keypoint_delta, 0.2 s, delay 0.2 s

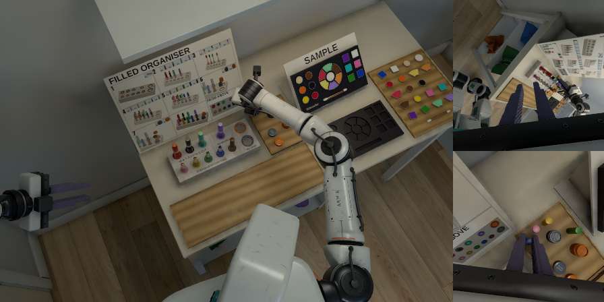R 90 1246 669, 10 95 30, 95 0 -33, 14. L -384 1023 308, 52 76 39, 8 -50 86, 23. Base. Camera 1284, -1 92 38, 100 1 0

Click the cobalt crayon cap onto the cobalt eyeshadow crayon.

R496466495512502493485501504 B500500500
